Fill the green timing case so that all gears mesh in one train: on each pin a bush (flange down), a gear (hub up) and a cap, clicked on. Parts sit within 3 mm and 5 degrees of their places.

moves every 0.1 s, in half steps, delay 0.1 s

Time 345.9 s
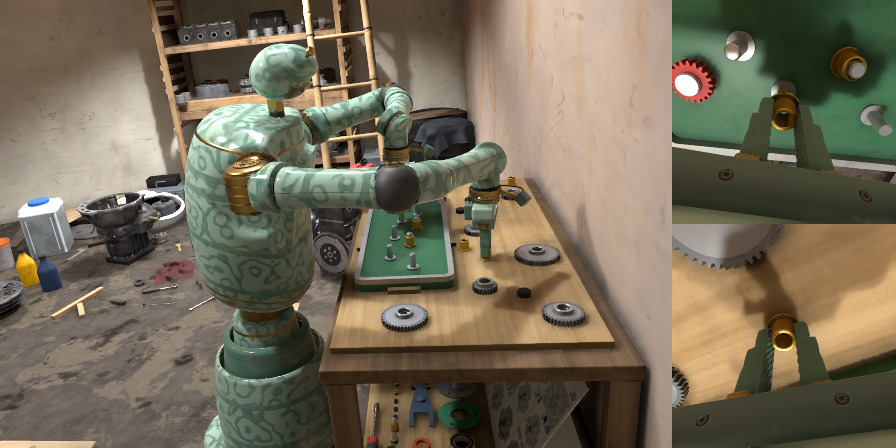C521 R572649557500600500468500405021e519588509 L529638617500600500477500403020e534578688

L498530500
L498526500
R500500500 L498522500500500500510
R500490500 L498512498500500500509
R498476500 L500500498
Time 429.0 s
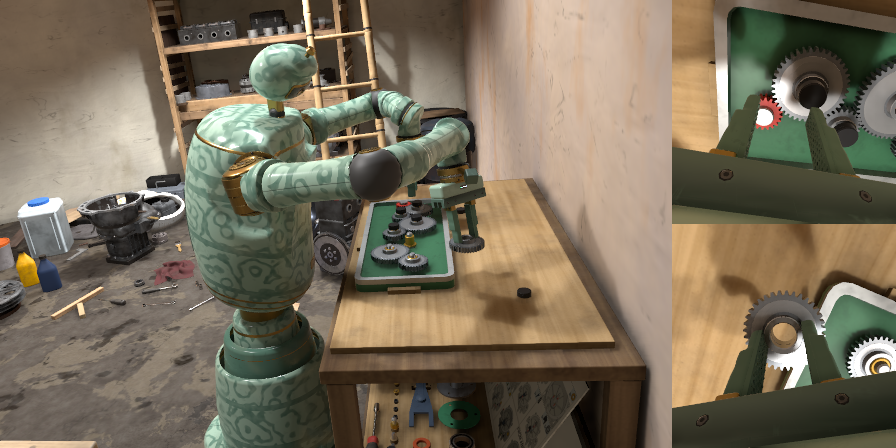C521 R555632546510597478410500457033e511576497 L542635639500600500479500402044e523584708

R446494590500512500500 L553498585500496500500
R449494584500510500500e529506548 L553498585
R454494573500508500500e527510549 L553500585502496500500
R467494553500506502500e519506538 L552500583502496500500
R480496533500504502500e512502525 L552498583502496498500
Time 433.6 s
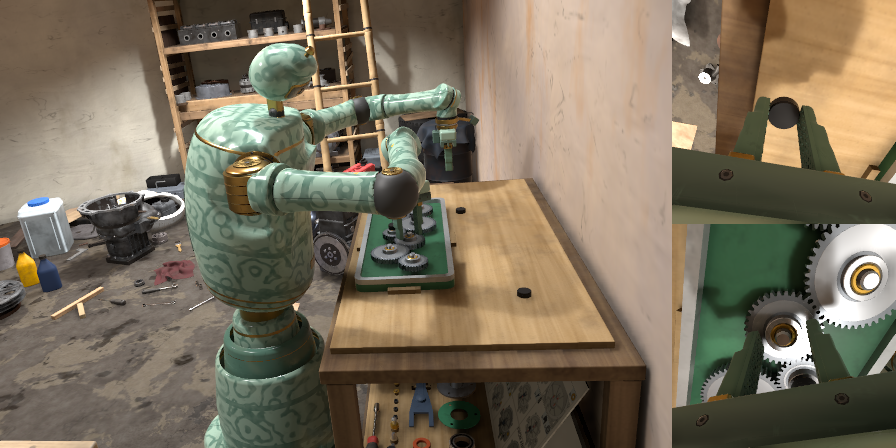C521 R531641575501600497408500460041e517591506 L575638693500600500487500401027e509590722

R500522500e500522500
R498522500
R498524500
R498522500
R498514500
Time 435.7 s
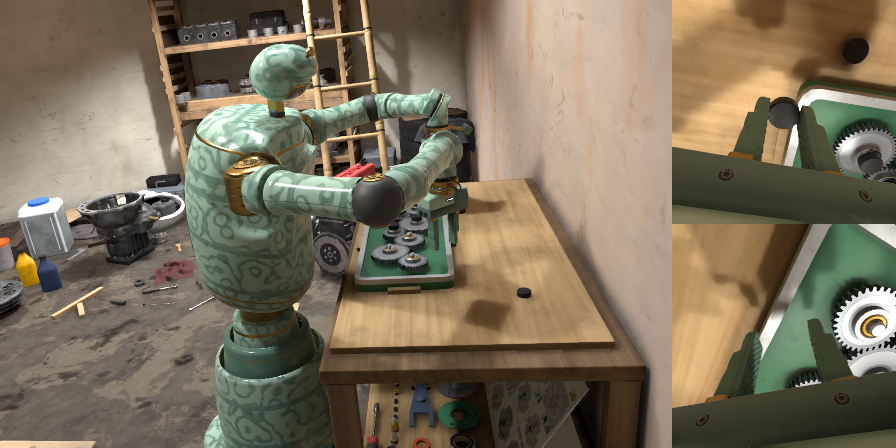C521 R549640551500600500415500447044e509588492 L560635652500600501480501402027e520587713

R559504419500480500500 L462500400500506500500
R561506419498482498500 L462498400500506500500
R561506419498482498500 L461498398498506500500
R559504421500482498500 L462500400498506500500
R558506423500484498500 L461500398498506500500e534496414
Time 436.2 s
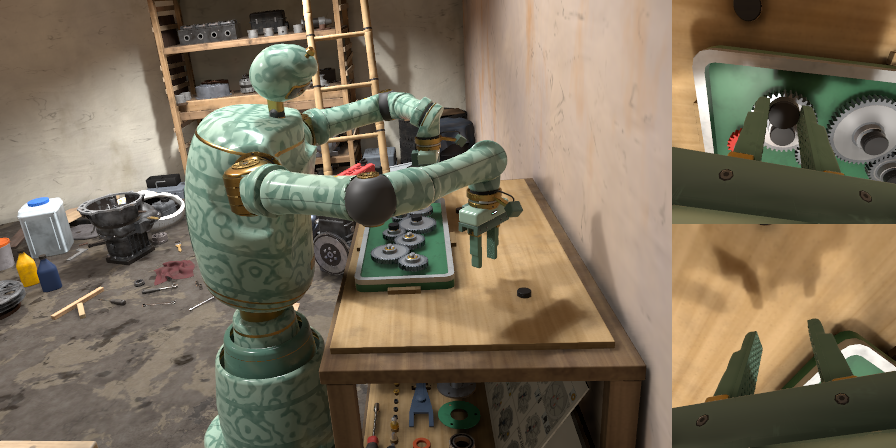C521 R567642528499600500426500433044e507585489 L550635624500600500475500403027e532583695

R555506430500486498500 L459498399498506500500e529500409
R548504439498490500500 L460498401498506500500
R534502457498494498500 L462498400498506500500
R521502475498496498500 L462500402500506500500
R508500489 L463500408
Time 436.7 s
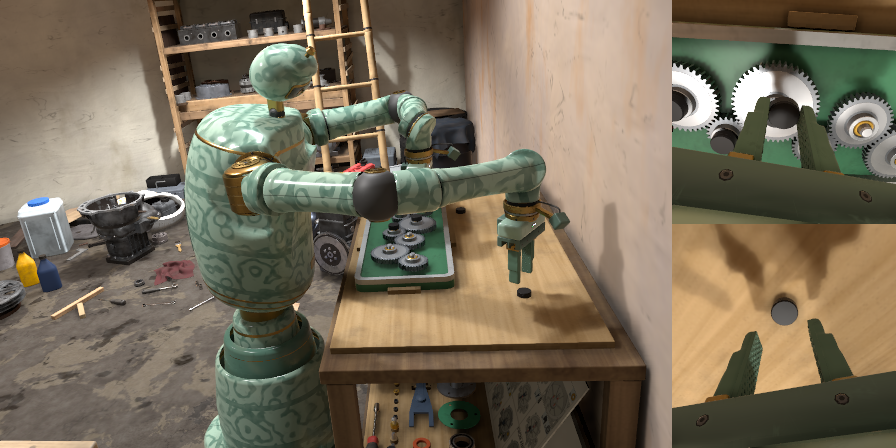C521 R580643511499600500433500426044e510585494 L539635593500600501469501405027e540580664

L468498420498502498500
R500498502 L478498443498502498500e496502444
L487498464498502500500e497508464
L494498483
L497500496
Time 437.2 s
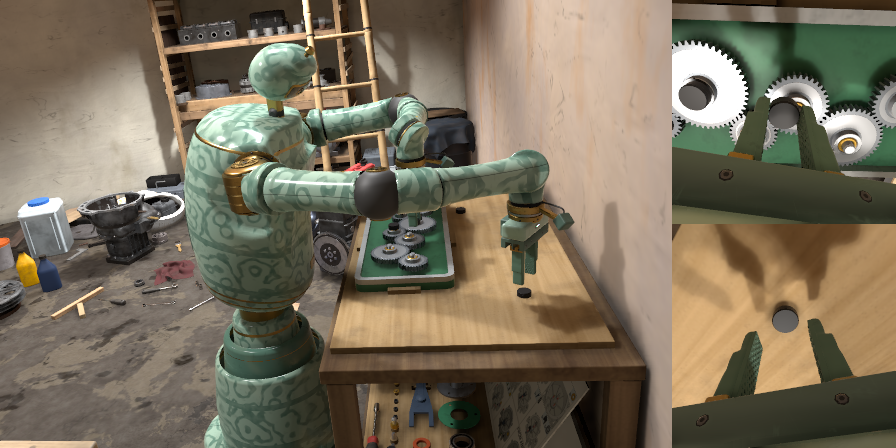C521 R580643511500600500433499425044e510585494 L534635579500600500467500406027e539580651

hold
hold
R498508500 L489500493
R496518499 L478504489
R496528499 L480512491
R498532498e500526498 L487518494
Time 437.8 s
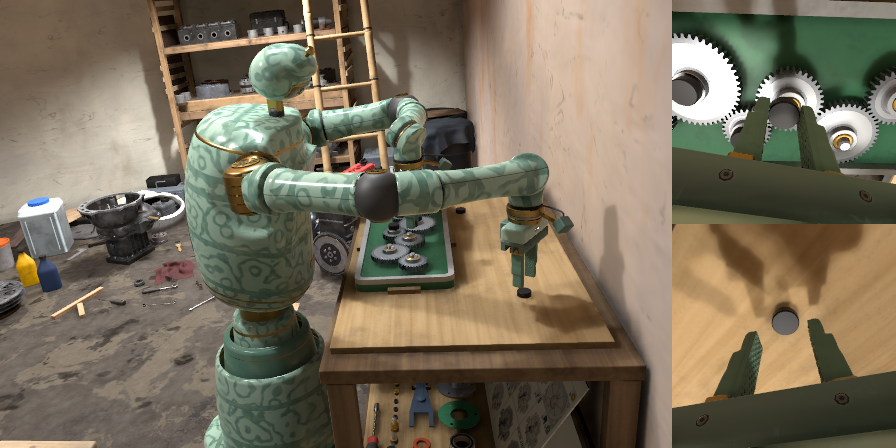C521 R580646511500600500433499426044e510587494 L531636577500600500467500406027e539580648

R500530500 L493518497
R498520500502500500460 L498516500
R498508500500500500460 L500516500
R498502500500500500460 L500518500
R500500500500500500490 L498518500
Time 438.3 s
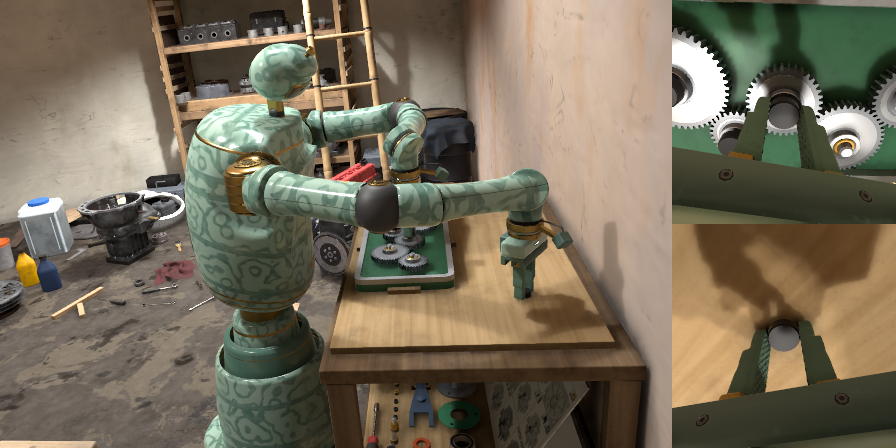C521 R580652511500600500433500425027e510591494 L530640576500600500467500406027e539583648

R500500500500500500490 L498526502
R500500500500500500490 L498528502
R500498500 L500522502
R500488500 L500512502
R502474500 L500506502
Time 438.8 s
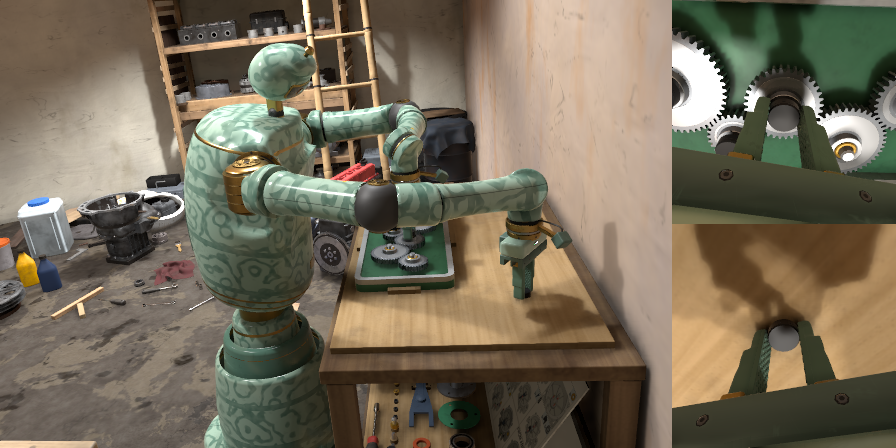C521 R580652511500600500433500425027e510591494 L530641576500600500467500406027e539584648

R502454500 L500504502
R500438500
R498444500
R500460500
R500480500
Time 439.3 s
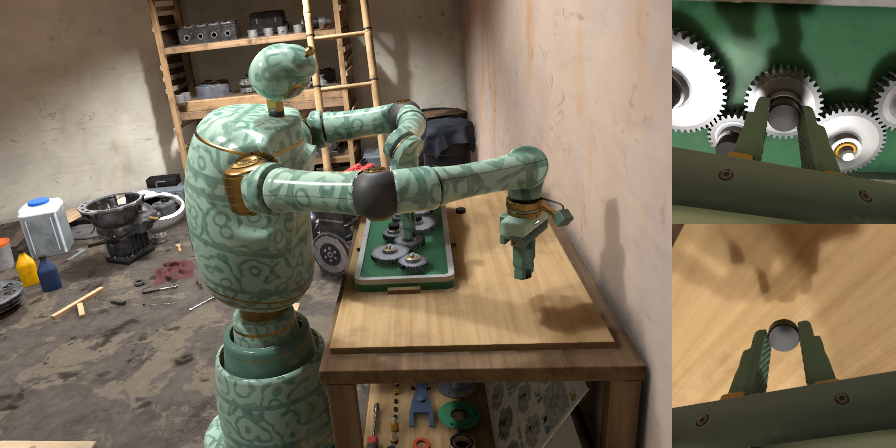C521 R580639511500600500433500426027e510583494 L530641576500600500467500406027e540584648

hold
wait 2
L498500500
L498496500
hold
L500496500
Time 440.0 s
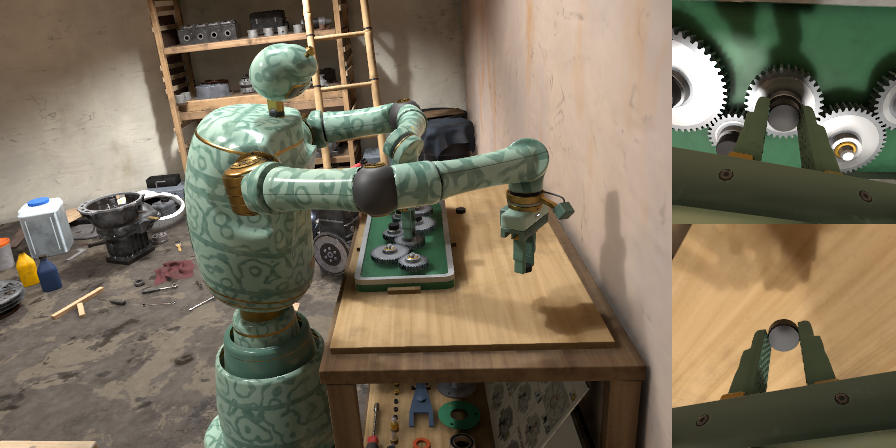C521 R580638511500600500433500425027e510583494 L530641576500600500467500406027e539583647

hold
hold
L498492502
L498488502
L498490500
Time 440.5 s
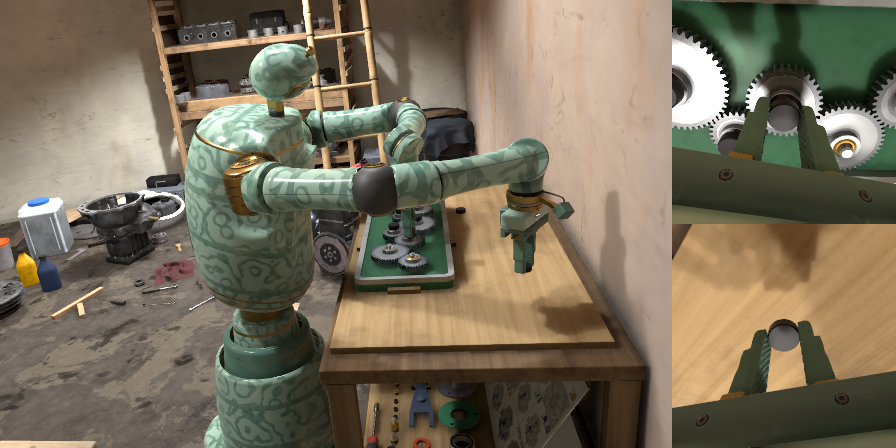C521 R580637511500600500433500425027e510583494 L530640577500600500467500406027e539583648

L500496500
L500504500
L500508500
L498508500
L498508500500500500510
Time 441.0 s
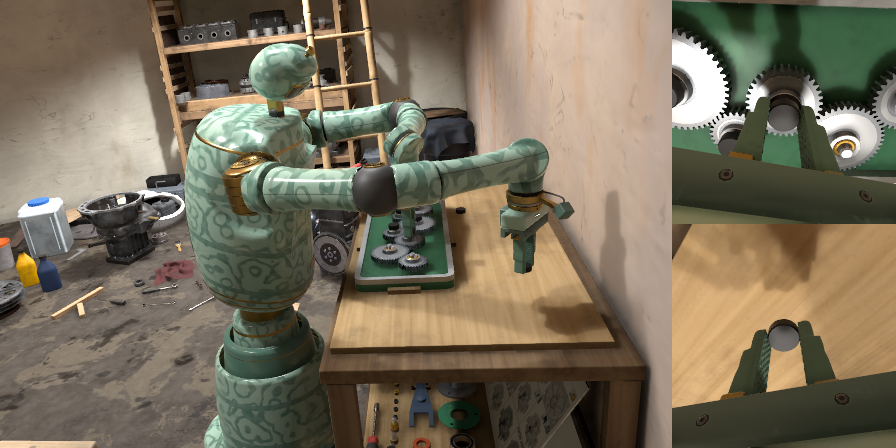C521 R580638511500600500433500425027e510583494 L530640577500600500467500405027e539583648

L498506500500500500507
hold
hold
L500498500
L500490500
L498484500
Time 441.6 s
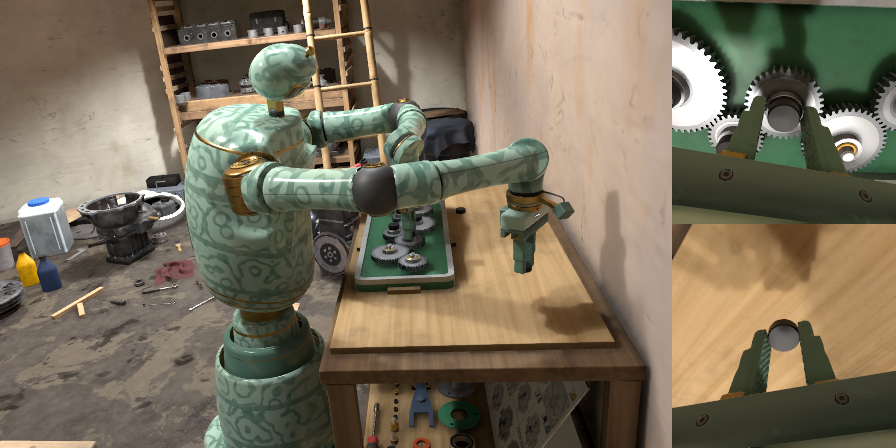C521 R580638511500600500433500425027e510583494 L530641577500600500467500405034e539583648

L496482501e500494500
L496482501
hold
hold
L498498502500500500475
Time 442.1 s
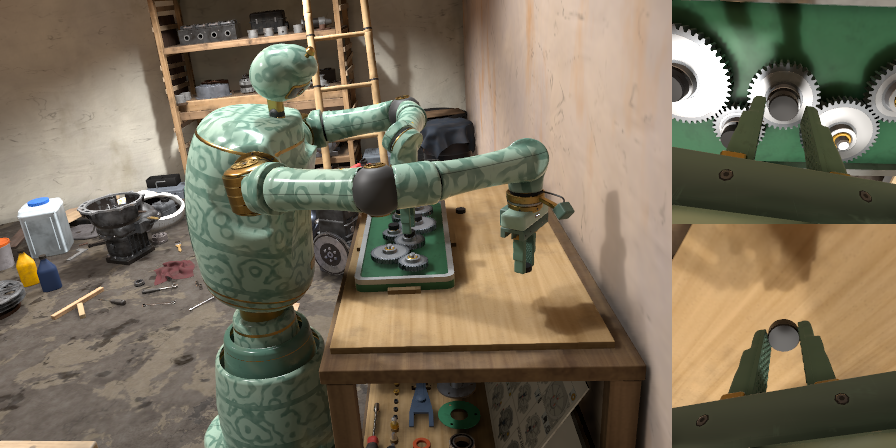C521 R580637511500600500433500425027e510583494 L530638577500600500467500406034e539581648

hold
hold
hold
L500500500
L500504500
L498508500
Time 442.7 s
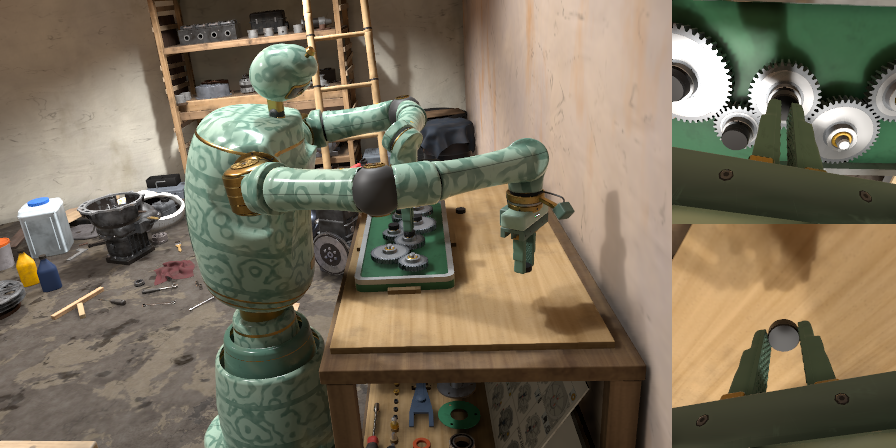C521 R580637511500600500433500425027e510583494 L530637577500600500467500406008e539581648

L498510500
L498510500
L498512500
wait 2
L498514500
L498520500
L498524500
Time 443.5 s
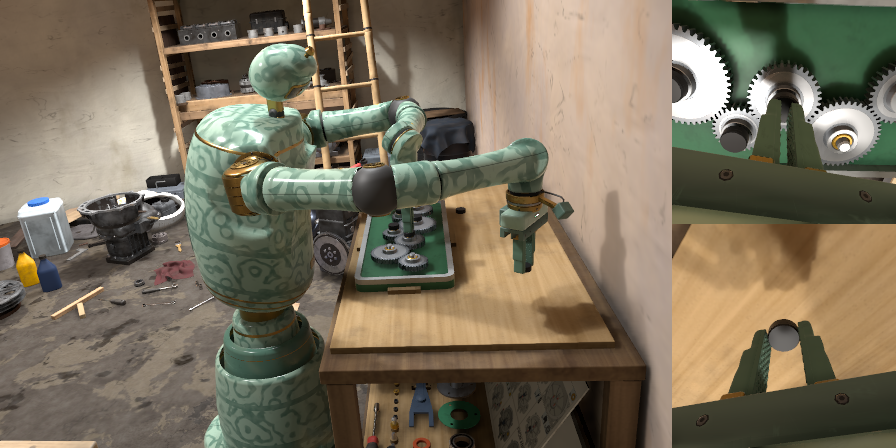C521 R580637511500600500433500425027e510583494 L530638577500600500467500405008e539582648

L500530500
L498530500
L498528500
L498520500
L498512500
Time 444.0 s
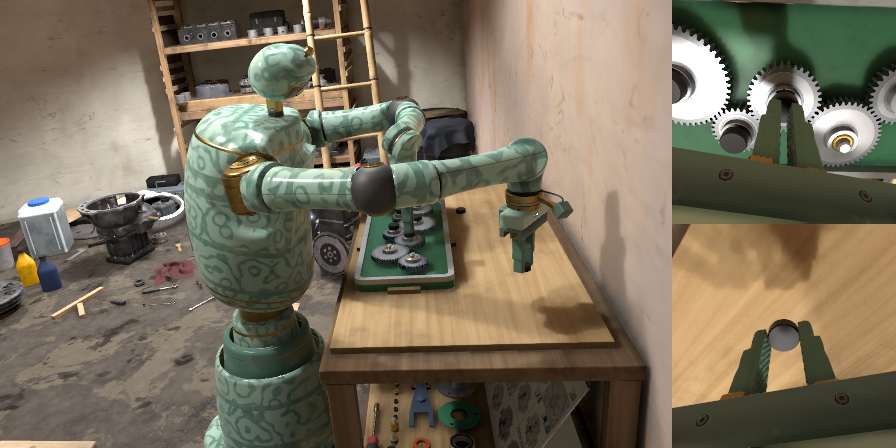C521 R579637511500600500433500425027e510583494 L530638577501600500467500405008e539582648

L498510500
hold
hold
hold
R491498507500498500500 L501500504
R478498515500496500500 L506490511500500500536
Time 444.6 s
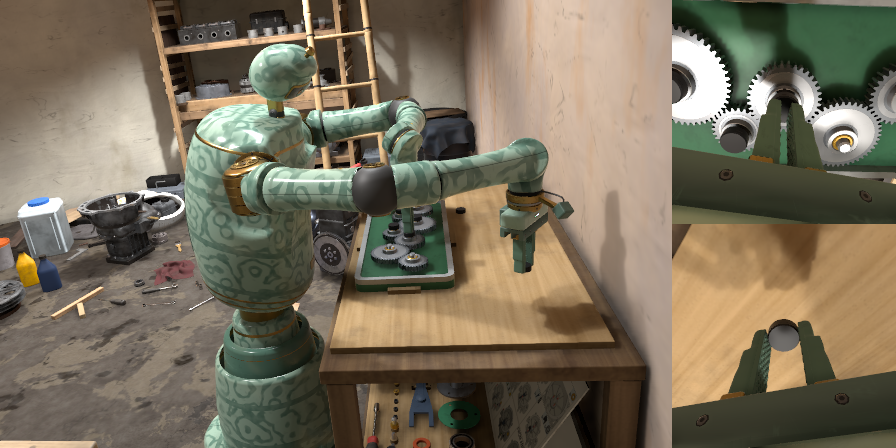C521 R580637511500600500433500425027e510583494 L530638577500600500467500405008e539582648

R458494528500492500500 L521482531
R441492541500488500500 L535480550500498500500
R428494551500482500500 L550486568500496500500e504502572
R421494554502478502500 L560492578e501510581
R417494556502478502500 L562496584500496500500e497510581
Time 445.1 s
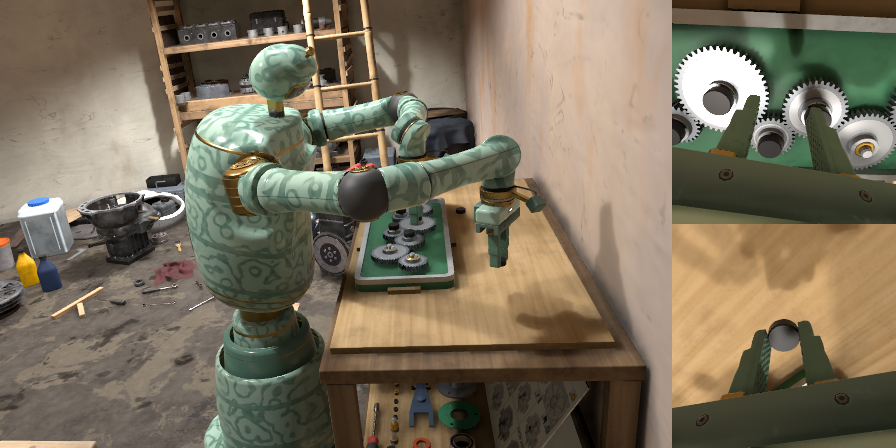C521 R567636519501600499441500419027e503582486 L537635587500600500469500405044e540580659

R415494559500478502500 L560498582e494512574
R415494557500476502500 L560498582502496500500e490512570
R417492556500476502500 L562500584502494500500
R424492551500482502500 L562502584
R435496544500486502500 L560504582500496500500
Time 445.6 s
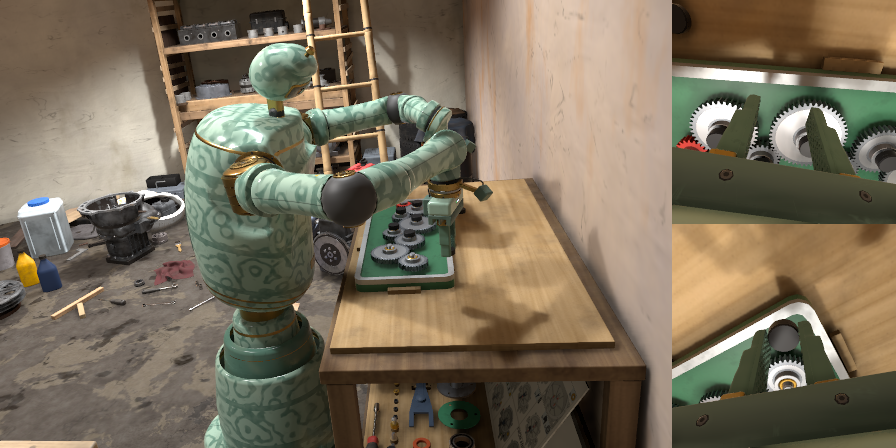C521 R544635535501600500460500408027e497581480 L554634611500600500473500404044e537584680

R452496533502490502500 L560508578500494500500
R469496521502494502500 L555514575
R485498510 L545522562502498498500
L535530546502498498500
L520532525
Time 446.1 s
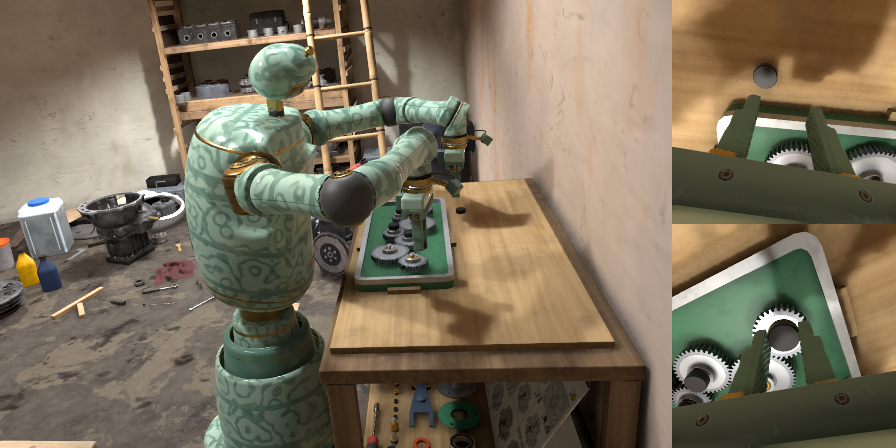C521 R533634542500600500468500405027e497581480 L570638632500600500476500403044e533588693

L510526513
R498500500 L503514504
hold
L498500500
hold
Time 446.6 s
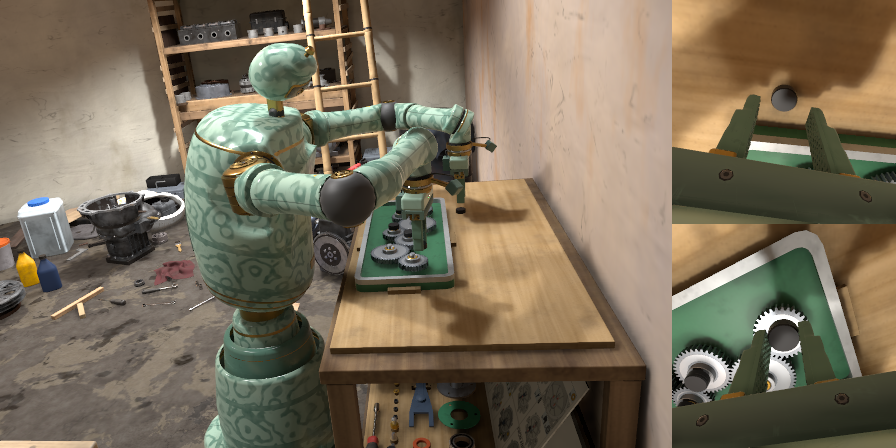C521 R533634542500600500468500405027e497581480 L573644636500600500476500403044e532591695

R496500501 L498500500
R487500508 L498508498
R480502515 L496518499
R480510515 L496530501
R484518512 L496536501
R489520508 L498530498
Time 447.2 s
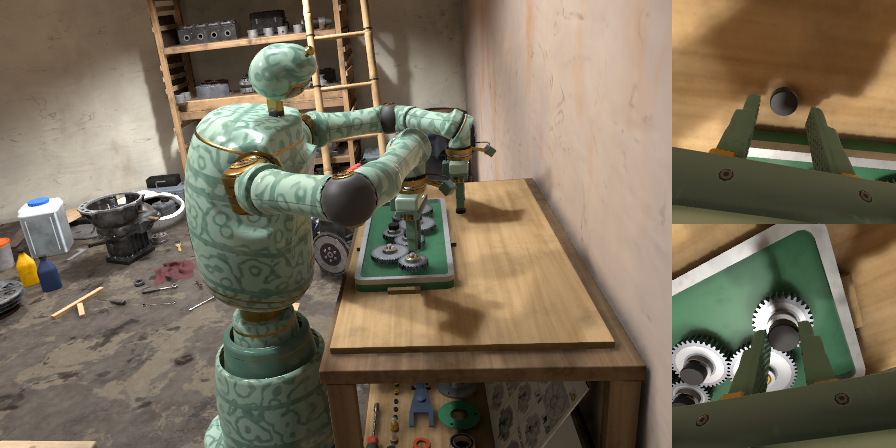C521 R529636545500600500468500405027e498582480 L572649636500600500476500403044e532595695

R494516503 L500520500500498500460e498520500
R498514500 L498510500500498500460
R500514500500500500510 L498502500500500500473
R500510500500500500507
hold
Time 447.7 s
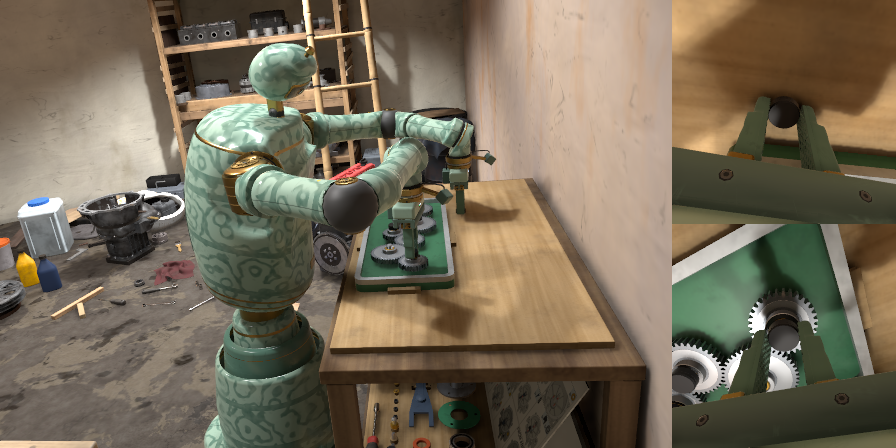C521 R528640546500600500468500405032e498584480 L572652635500600500477500403027e532598695

hold
L498500500
L498490500
R500496500 L498476500
R498490500 L500454500
R498484500 L498438500
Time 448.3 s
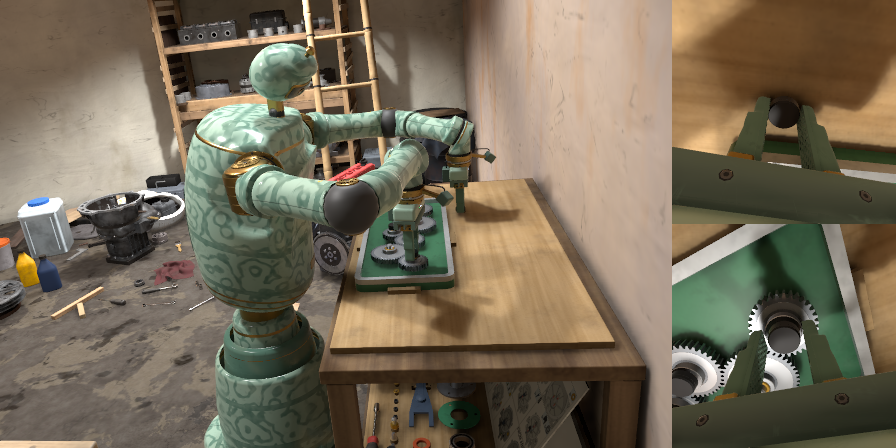C521 R529641546500600500468500405034e498585480 L572650635500600500477500403027e532596695

R500482500 L498444500
R500484500 L498460500
L500480500
R500496500
hold
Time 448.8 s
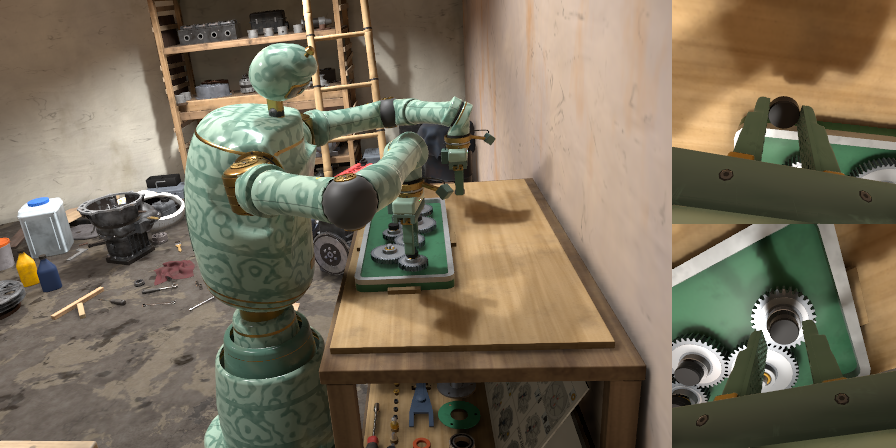C521 R529637546500600500468500405034e498583480 L572638635500600500477500403027e532589695

R498498500500500500475
hold
hold
hold
R500500500
R500504500
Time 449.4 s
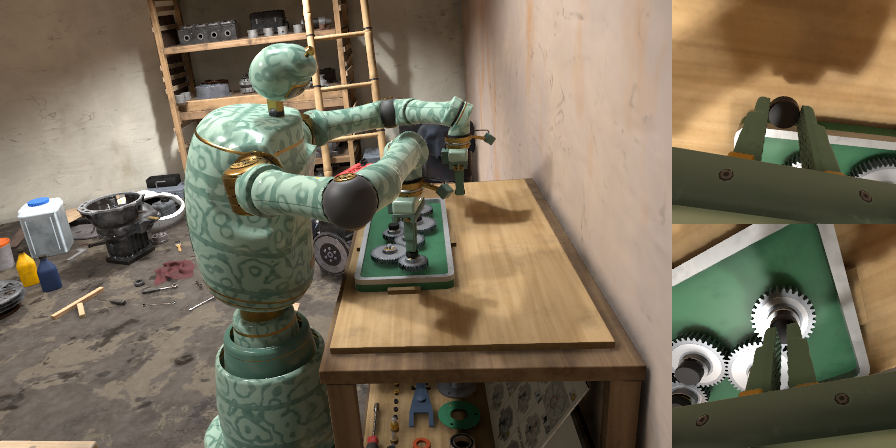C521 R529637546500600500468500405008e498582480 L572638635500600500477500403027e532589695

R498510500
R498516500
R498520500
R498526500
R498530500
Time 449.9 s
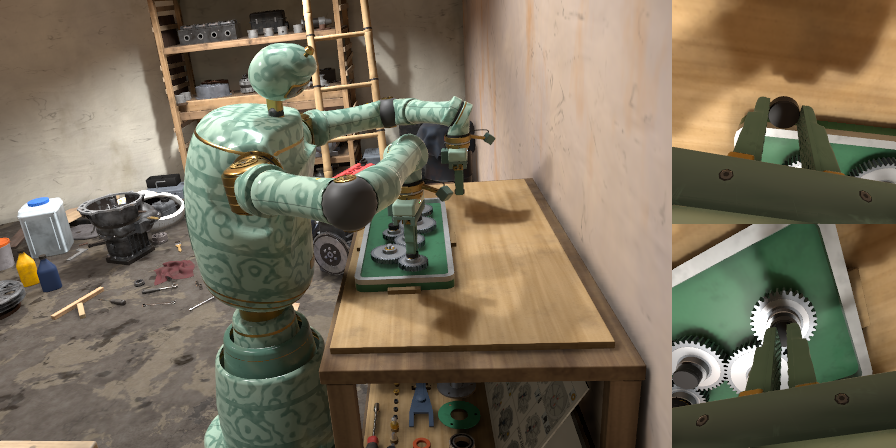C521 R529638546501600500468500405008e498583480 L572638635500600500477500403027e532589695

hold
hold
R498520500
R498510500
R498508500
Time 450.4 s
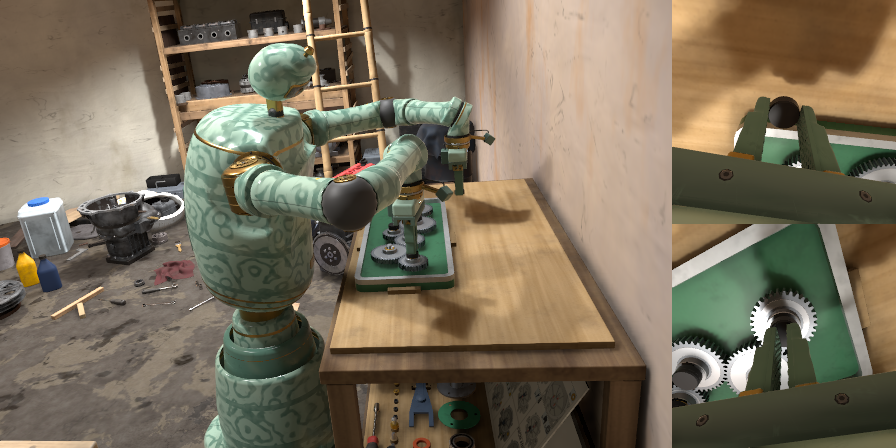C521 R529638546500600500468500405008e498583480 L572638635500600500477500403027e532589695

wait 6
L500500500
hold
hold
R498496498 L493494491
R499484494500500502540 L485486478500502500500
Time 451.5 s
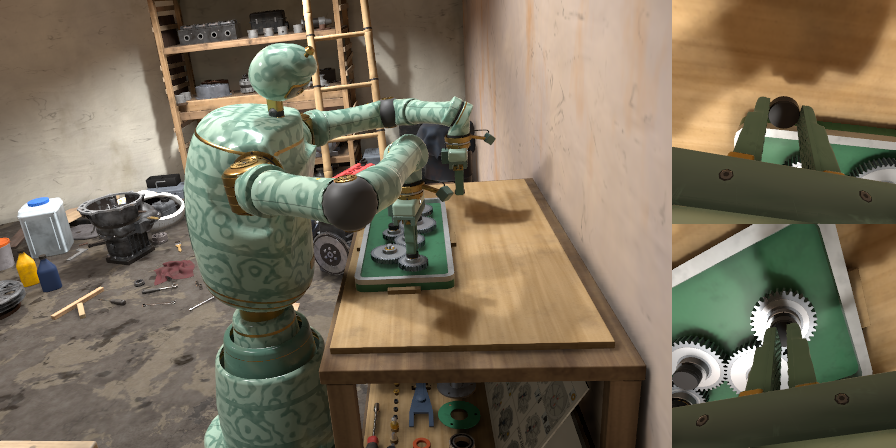C521 R529638545500600500468500405008e498583480 L571638635500600500477500403027e532589694

R507470479500502500540 L468484460
R512462460500506500540 L453488442500504500500
R520464439500508500526 L443492425500506500500
R525470424500510500500 L436496418500508500500
R525478424500510500500 L434498417498508500500
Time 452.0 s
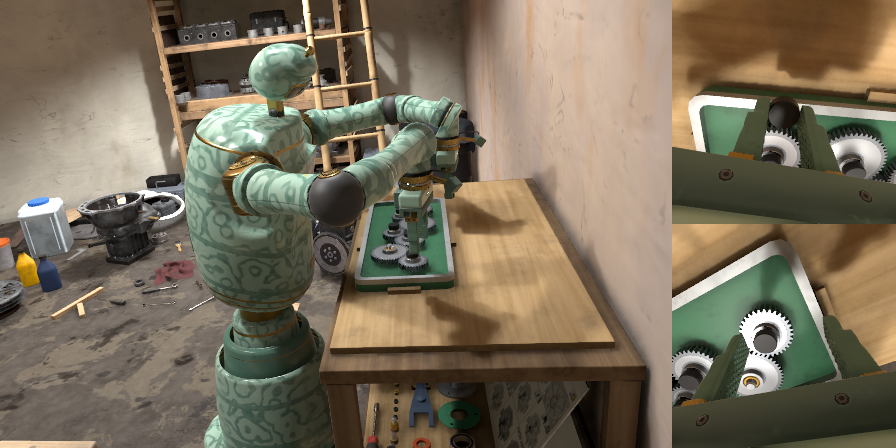C521 R533629532500600501462500407070e490579475 L559635618501600501472501404027e536584685

R523484432498508500500 L436498416498508500500e517496437
R515490449 L436500416500508502500e516496429
R510494468498502498500 L434500417500508502500e512492426
R504496485500502498500 L434500417498508500500e507492422
L434498417498508500500e503490419
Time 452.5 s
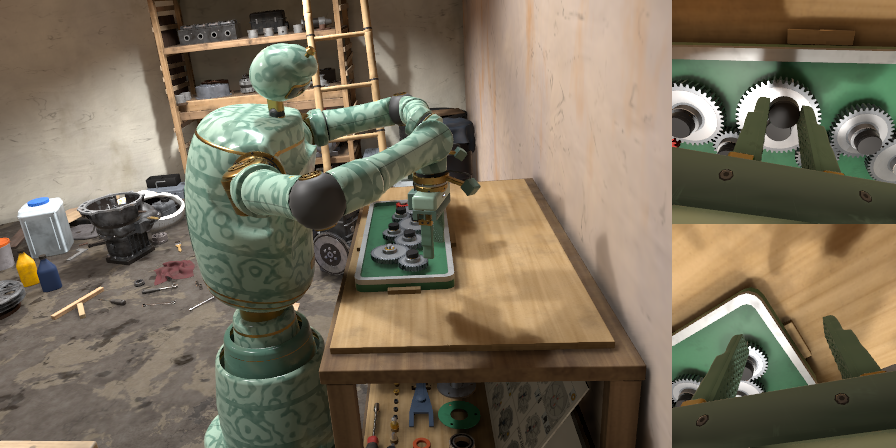C521 R537626520500600500458500409070e484577472 L541635594500600501465501406027e540582665

L436500416498508500500e500496413
R500500500 L436500416498508500500
L441500424498506500500
L448498435500504500500
L461498453500504500500
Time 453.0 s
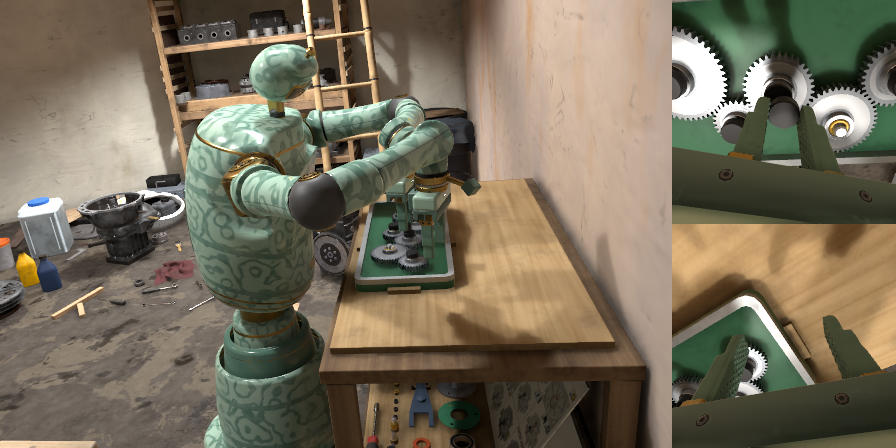C521 R538627520500600500458500409070e485578472 L527635574500600500459500409027e539580646

L475500469
L488500486
hold
hold
hold
L491500493
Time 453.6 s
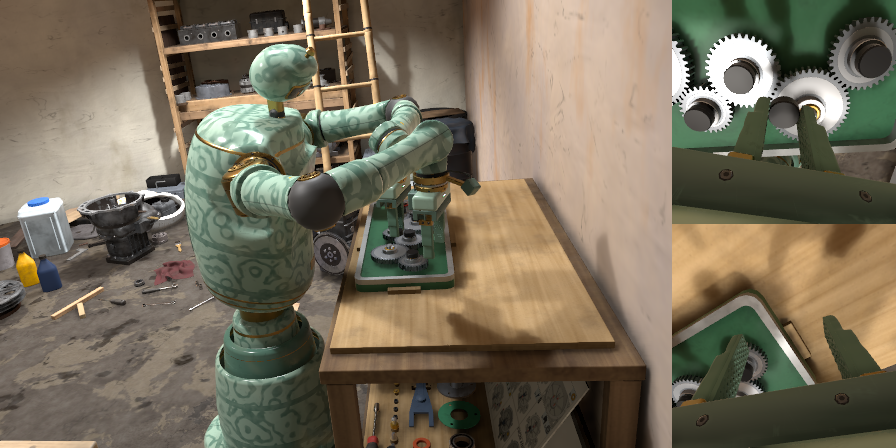C521 R538627520500600500458500409070e485578472 L522635568500600500458500409027e537579638

L484500484
L477500477
L475504477e490508473
L481510482
L489514492
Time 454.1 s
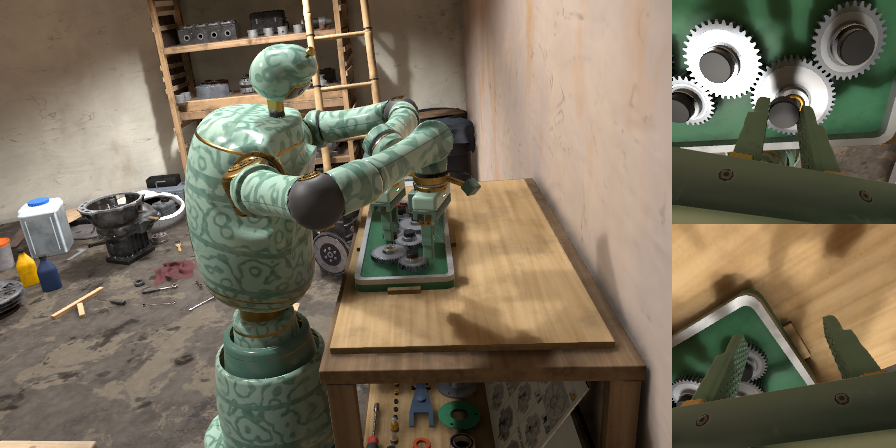C521 R537627520500600500458500409070e485578472 L518636563500600501458501409027e535579632

L495514497
L498512500
L498512500
L500512500500500500510
L500508500500500500507
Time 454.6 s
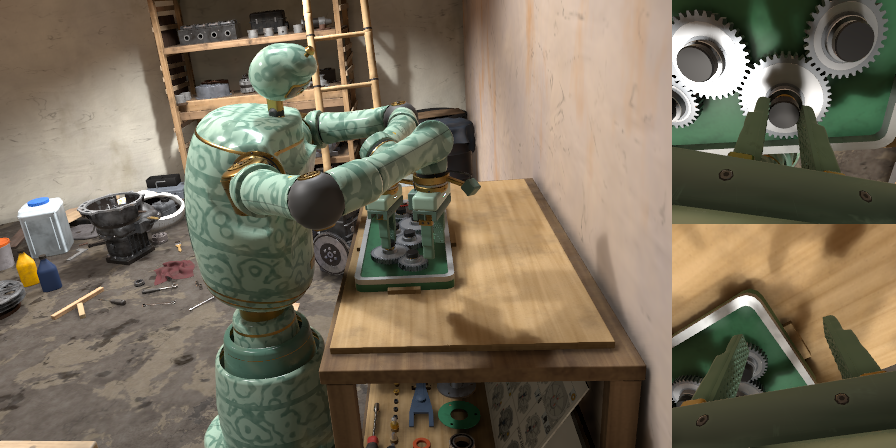C521 R538627520500600500458500409070e485577472 L517640562500600500458500409027e535582631

hold
L498492502
L498486502
L498484500
L498484500
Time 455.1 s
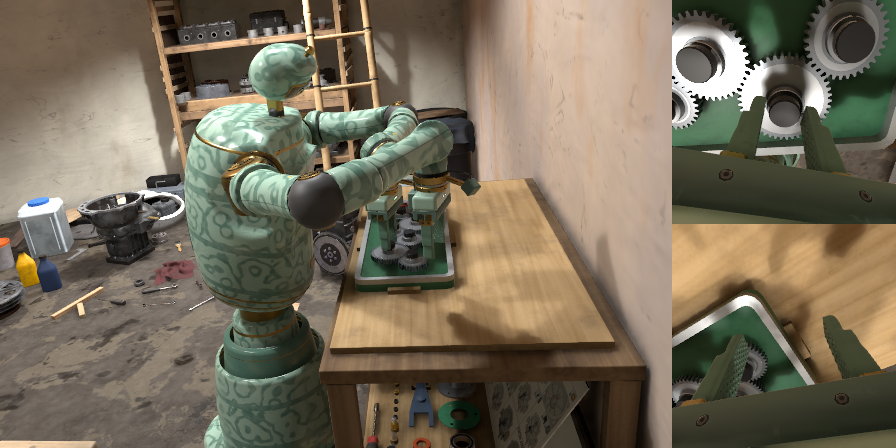C521 R538627520500600500458500409070e484577472 L517639562500600500458500409034e535581631

L498490500
hold
hold
L498498500500500500475
hold
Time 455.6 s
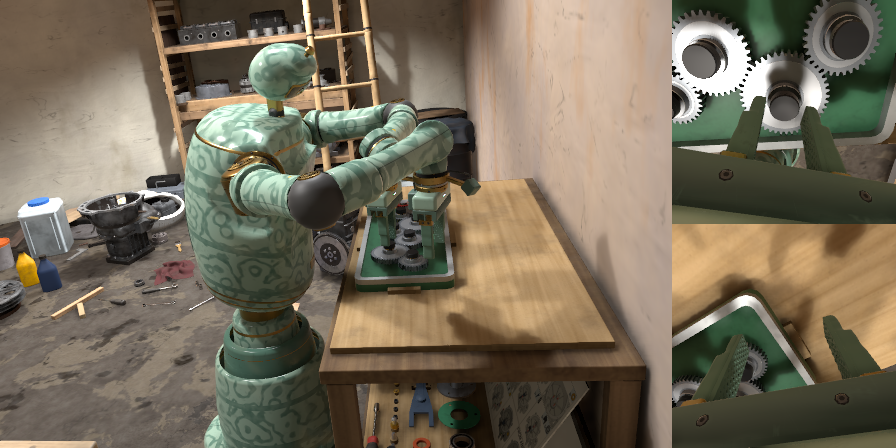C521 R538627520500600500458500409070e484577472 L516637562500600500458500409034e535580631

hold
hold
L500502502
L500506502
L500512500
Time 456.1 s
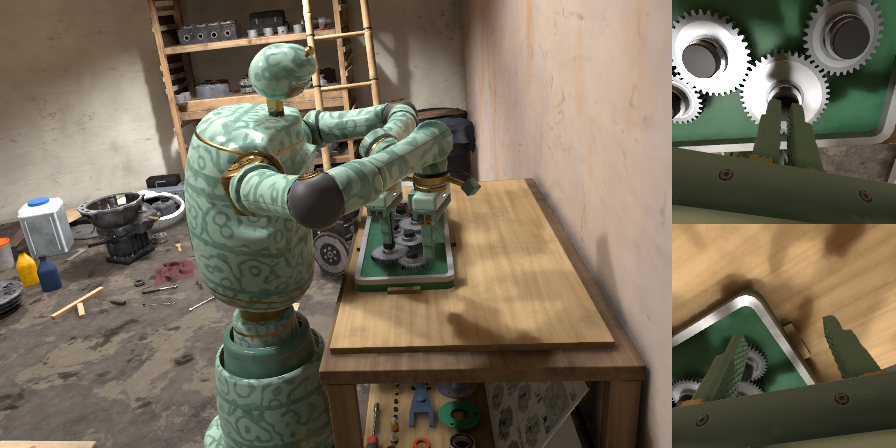C521 R538627520500600500458500409070e484577472 L516638562500600500458500409008e535580631

L498518500
L498524500
L498530500
L498532500
L502500498500500500500
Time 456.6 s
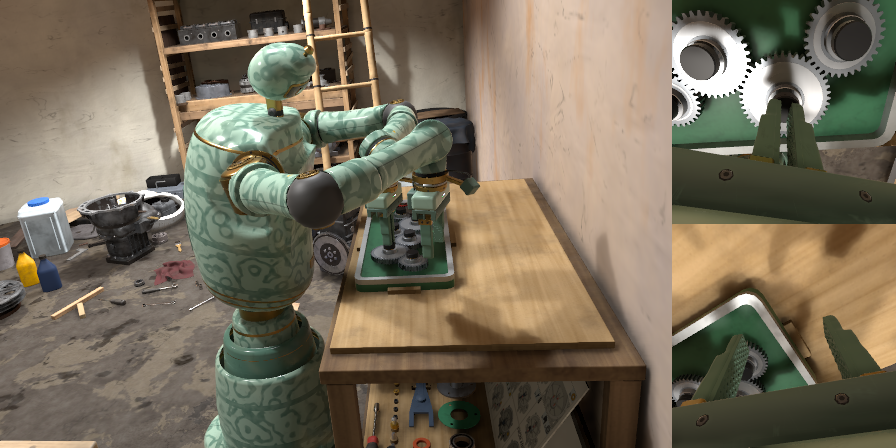C521 R537626521500600500458500409070e485577472 L517638562501600499458500409008e535581631

hold
L500502500
hold
hold
L501488504
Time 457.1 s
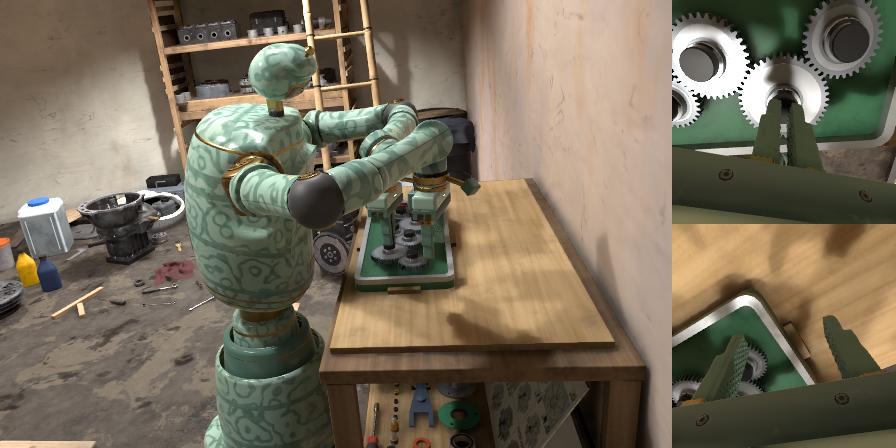C521 R537627520500600500458500409070e484577472 L517638562501600499458500409008e535581631

L504476512500500500540
L510468531500500500540
L522468553500500500540
L533474576500500500522e519488576
L537482590e519496592
